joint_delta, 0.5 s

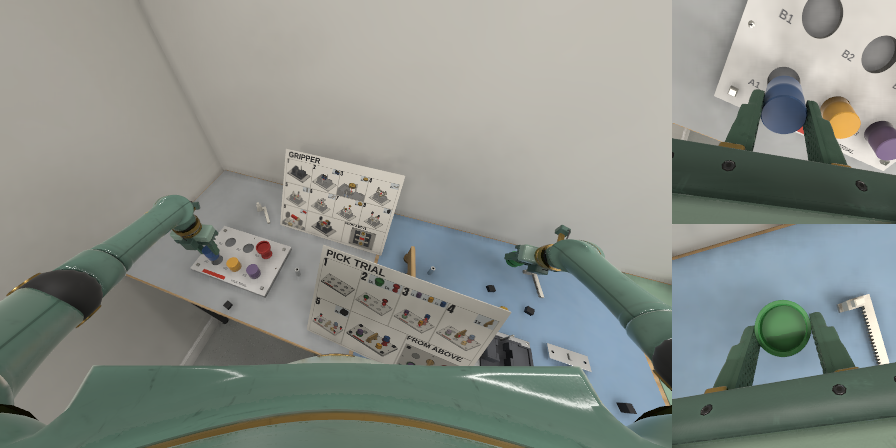R joints 18 51 -25 54 70 -45 18, 445 -595 82, 43 -14 -89, -33 -94 -2, 48. L joints 40 38 -46 52 79 -85 25, 476 426 85, 0 1 -100, -7 -100 -1, 37. Torso joints 510. Base. Head 0 53. Camera 97 0 737, 60 0 -80, 0 -100 0

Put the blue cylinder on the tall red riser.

R500500500500500500501489 L499514504530515474521489 B500500500 E501500
